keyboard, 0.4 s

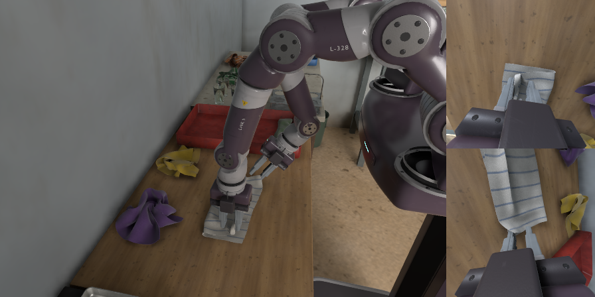R 98 606 781, -59 80 0, -77 -57 29, 23. L 11 609 578, -1 100 1, -96 -1 28, 29. Base. Camera 1419, -1 55 84, 100 2 0

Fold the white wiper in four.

R> d14 r25 w1 z5 L> d14 r19 s7 z4
